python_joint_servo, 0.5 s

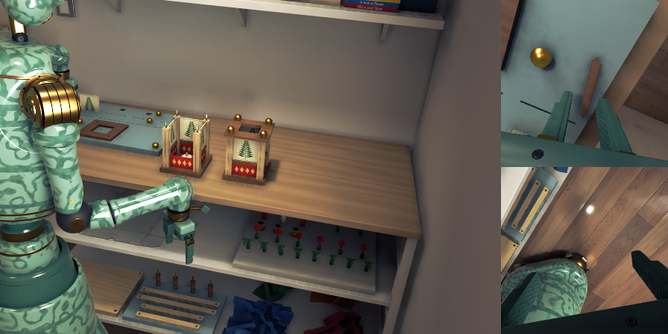R joints 6 -1 11 102 137 123 126, 370 -297 681, 0 0 -100, 0 -100 0, 110. L joints 83 95 -98 97 111 -78 -104, 343 569 857, 1 -1 -100, -78 62 -1, 30. Torso joints 306. Base. Camera -242 -1365 1625, 56 68 -47, 79 -61 6
right.servo_j([0.102, -0.024, 0.197, 1.778, 2.383, 2.146, 2.197])
right.gripper.move(0.110)
left.servo_j([1.447, 1.650, -1.708, 1.696, 1.935, -1.368, -1.809])
left.gripper.move(0.030)
torso.move(0.306)
base.move(0.000, 0.000, 0.000)

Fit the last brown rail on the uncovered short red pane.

left.servo_j([1.421, 1.638, -1.732, 1.656, 1.919, -1.303, -1.859])
